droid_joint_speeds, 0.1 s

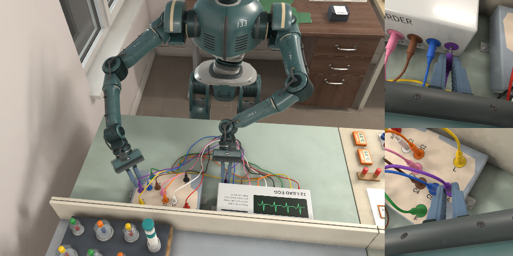R joints 63 46 -75 63 100 -43 -38, 643 -286 78, 48 43 -76, 66 -75 0, 11. L joints 81 12 -121 87 23 -63 -69, 576 40 44, 77 2 -64, 1 -100 -2, 11. Torso joints 489. Base. Camera 1301 48 1145, -66 -12 -74, -13 99 -4

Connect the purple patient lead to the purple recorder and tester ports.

[-0.06, -0.04, 0.02, -0.07, 0.02, 0.03, -0.07, 1.00, 0.00, -0.03, 0.02, -0.12, 0.04, 0.07, -0.05, 1.00, 0.000, 0.000, 0.000, 0.00]
